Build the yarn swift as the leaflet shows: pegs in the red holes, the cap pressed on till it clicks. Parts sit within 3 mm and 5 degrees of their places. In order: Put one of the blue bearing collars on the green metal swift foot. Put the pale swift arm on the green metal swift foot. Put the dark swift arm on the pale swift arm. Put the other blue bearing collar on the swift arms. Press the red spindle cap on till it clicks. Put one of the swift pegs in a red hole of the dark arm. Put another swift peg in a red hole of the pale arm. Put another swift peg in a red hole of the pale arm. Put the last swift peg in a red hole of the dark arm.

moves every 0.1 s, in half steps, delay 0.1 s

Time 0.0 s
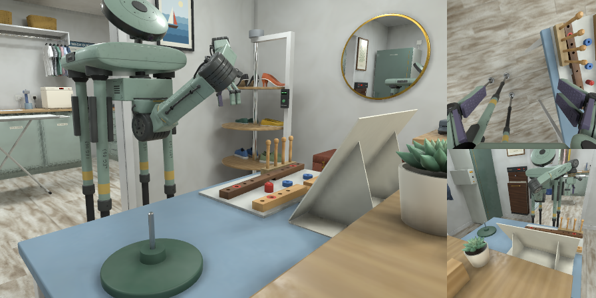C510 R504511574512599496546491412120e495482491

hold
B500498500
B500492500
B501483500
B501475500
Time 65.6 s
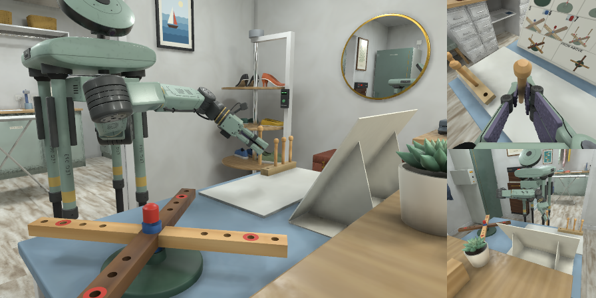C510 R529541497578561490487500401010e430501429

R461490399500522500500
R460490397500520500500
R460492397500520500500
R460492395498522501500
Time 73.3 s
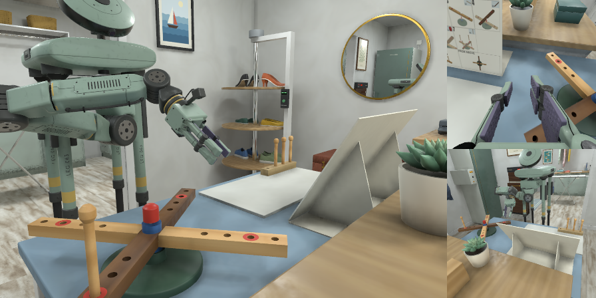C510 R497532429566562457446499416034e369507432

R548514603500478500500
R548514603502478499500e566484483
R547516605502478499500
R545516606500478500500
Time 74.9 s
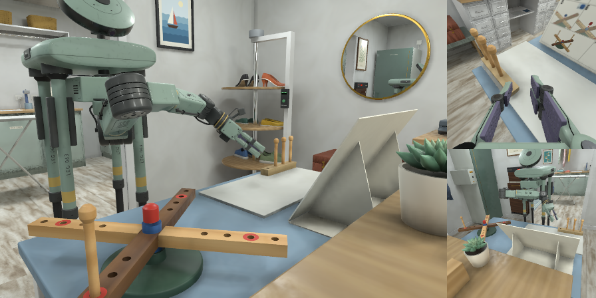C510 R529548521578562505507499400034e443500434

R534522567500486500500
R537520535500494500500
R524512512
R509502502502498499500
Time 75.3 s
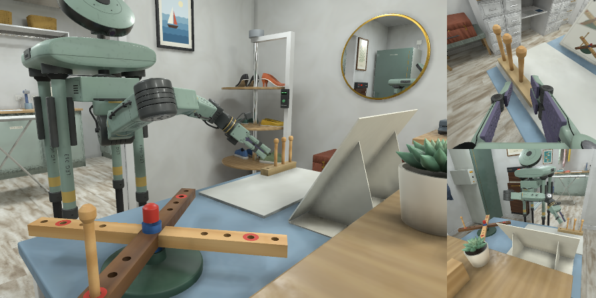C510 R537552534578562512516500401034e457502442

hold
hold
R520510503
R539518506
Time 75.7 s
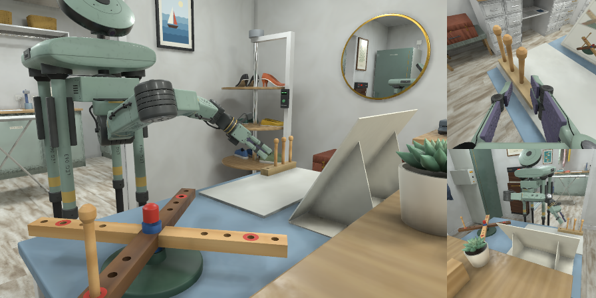C510 R537552534578562513516500401034e457503442

R548522509
R548520507500500500489
R538516508
R526510505e514504513
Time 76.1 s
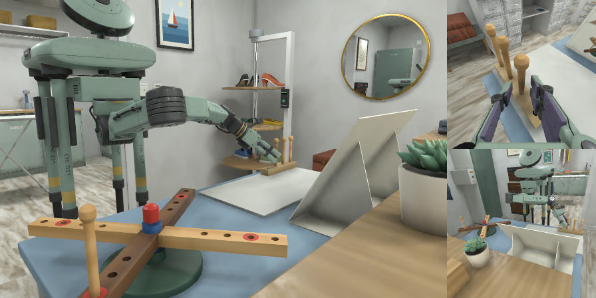C510 R547557535577562513516500401033e463507445

R513504502
hold
hold
R500500500499500498477
hold
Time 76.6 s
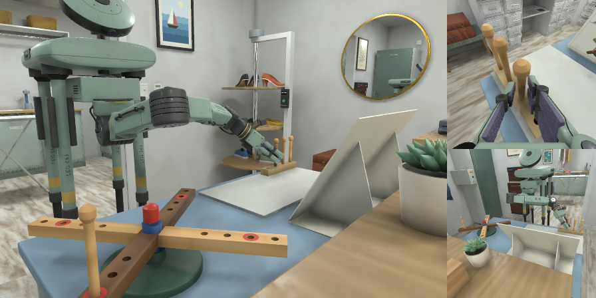C510 R550558536578562513516500401023e465507446

hold
hold
hold
hold
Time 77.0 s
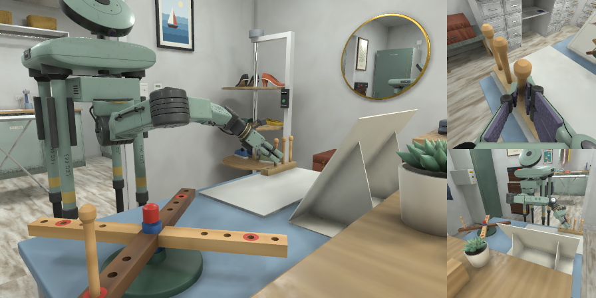C510 R550558536578561513516500401011e465508446

hold
R500500500
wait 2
R500472500
R499444496
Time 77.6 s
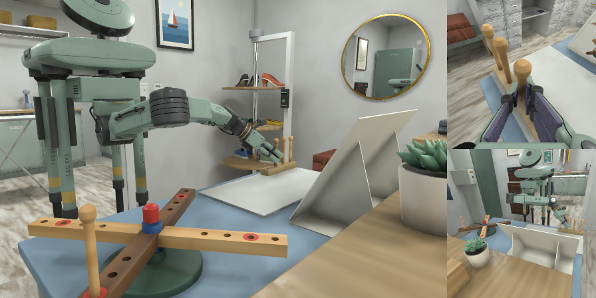C510 R550558536578561513516500401010e465508446

R495432481501504502500
R490444457501508502500
R481462424500514500500e445474468
R474482401499520498500e432482457
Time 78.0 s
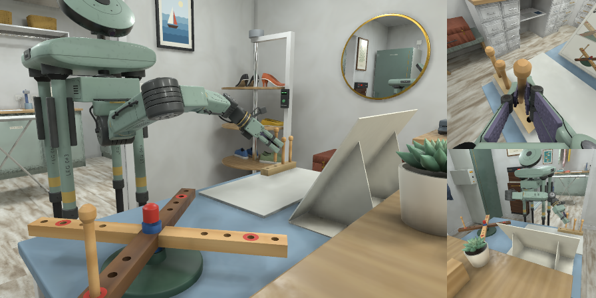C510 R549546531578562511513500401010e459501444

R473490389500522500500e422490453
R472492387500522500500e422494460
R472490385500522500500
R473490389500522500500
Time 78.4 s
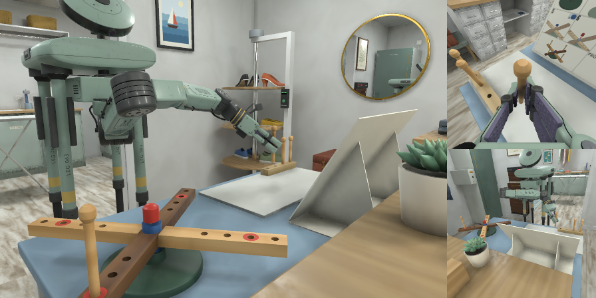C510 R543543508579561499498500400010e443498435

R472492387498524501500
R472492385498524501500
R474492387500522500500e422498483
R477490388500522500500
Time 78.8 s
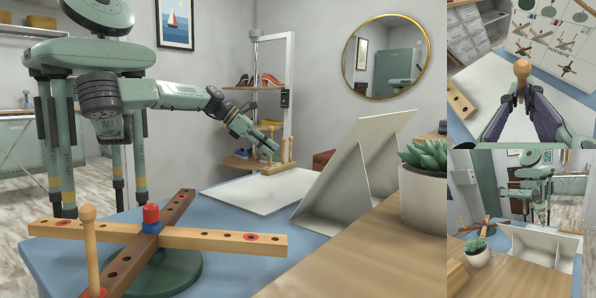C510 R536540484578561485482500402010e426499428

R474490387498522501500
R474490385498522501500
R474492387500522500500
R477492388500522500500
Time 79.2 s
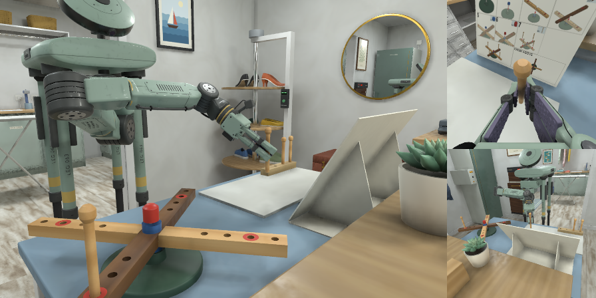C510 R530538460574561473467500406010e410500426

R477492388500520500500
R476492386498522501500e455498502
R475494389498522501500e462496505
R474494387500522500500e466500504
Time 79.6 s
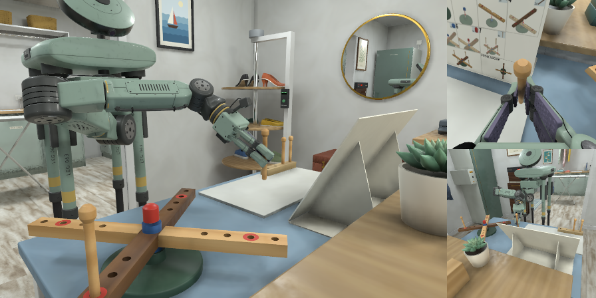C510 R525537436569561462452500412010e398501426

R475494384500522500500
R477496388498522501500
R475498389498522501500
R474498387500522500500
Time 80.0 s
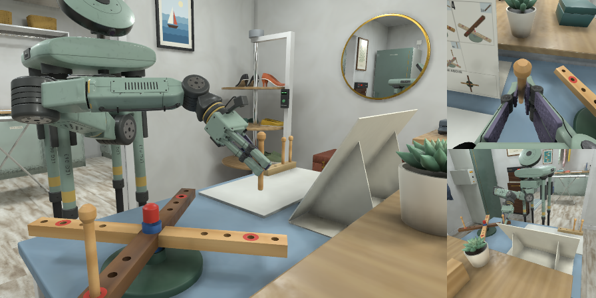C510 R519536411562562451439499421010e392502426

R477498388500522500500
R477498388498522501500
R475498391498522499500
R477500398498520499500
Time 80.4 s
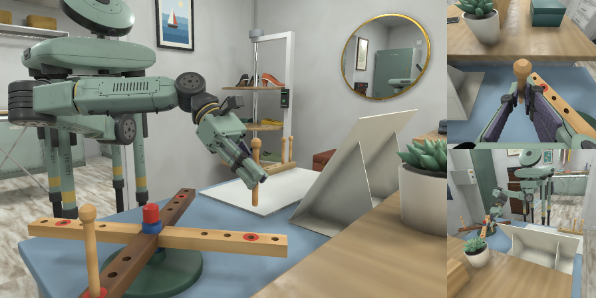C510 R513535387553562442427499432010e391504426

R486514423498514501500e512506497
R497526453500508500500
R501520481
R501508496500502500500
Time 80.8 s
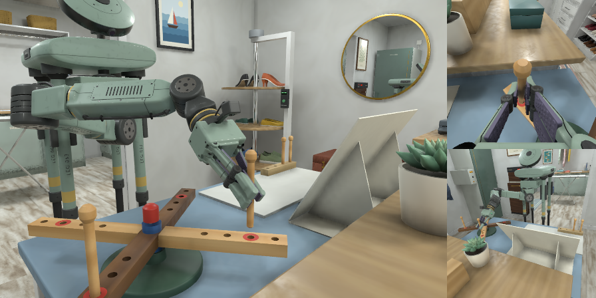C510 R510538370547562437420499440010e393506425

hold
hold
R500504500
R502508499
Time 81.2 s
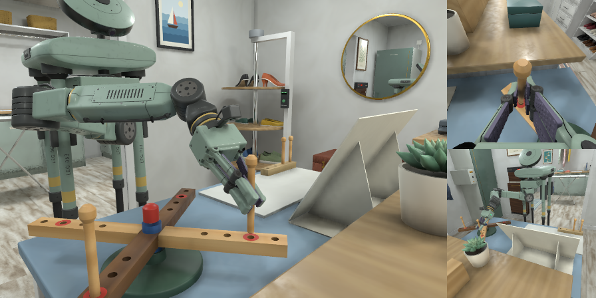C510 R510539369546562436419499441010e393507425

R502510501498500501500
R502508501
R500508500
R500508500
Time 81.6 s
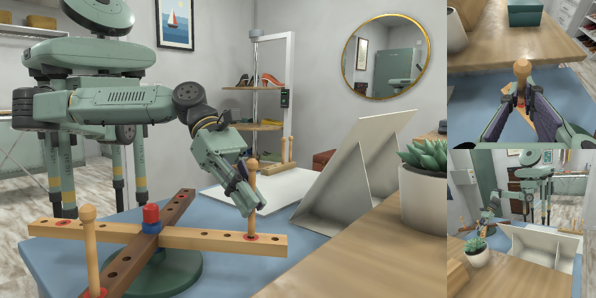C510 R510541369546561436419498441010e393507424

R500512500
R500514500
R500516500
R500516500
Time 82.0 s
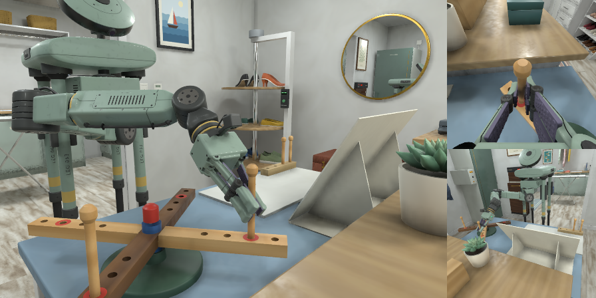C510 R510543369546561436419498441010e393509424

R500512500
hold
hold
hold
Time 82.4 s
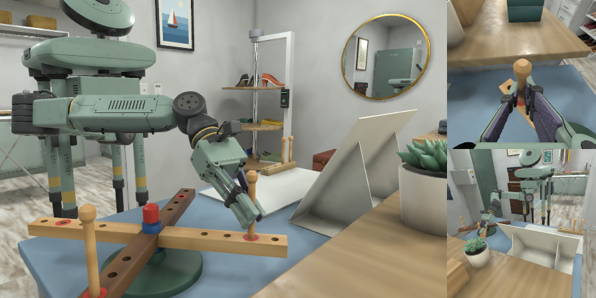C510 R510546369546561436419498441010e393510424

hold
R500500500500500500518
hold
hold
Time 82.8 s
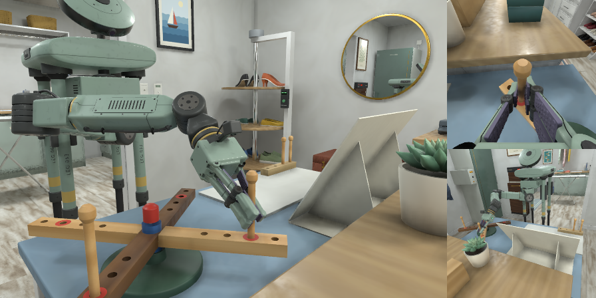C510 R510545369546561436419498441011e393510424

hold
hold
hold
hold
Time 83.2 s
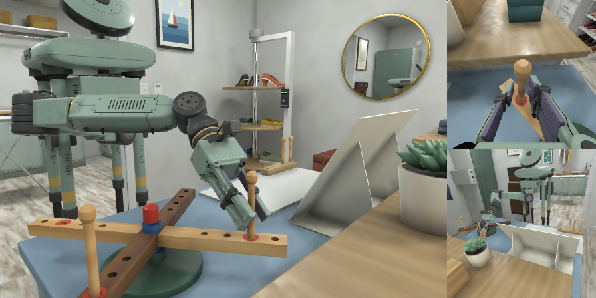C510 R510546369546561436419498441028e393510424

hold
hold
R484486523
R470474548500500500506
